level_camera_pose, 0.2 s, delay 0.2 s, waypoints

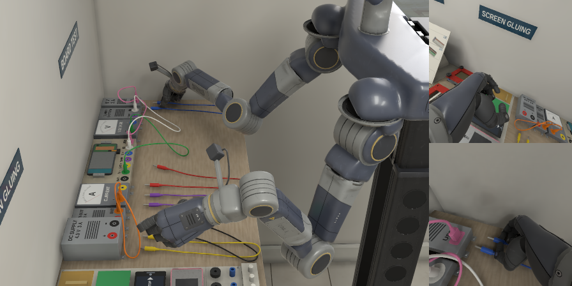R -180 996 1757, -42 91 1, 7 2 100, 0, tips 17 36 106, 19 56 107, 7 43 69, -10 40 61, -21 40 55. L -115 756 871, -52 59 62, 76 0 65, 14, tips 17 -27 106, 17 -68 108, 6 -44 74, -10 -40 66, -21 -39 60. Base. Camera 999, 0 55 84, 100 -1 0
R455749689458591501507502600000t500500500i500500500m500500500r500500500l500500500 L471689468448559562576500565014t500500500i500500500m500500500r500500500l500500500 B500500500

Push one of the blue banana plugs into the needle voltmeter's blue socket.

R455746689458591501507502600000t501505497i501494496m500500495r500501496l500500497 L471689468448559562576500565015t499500500
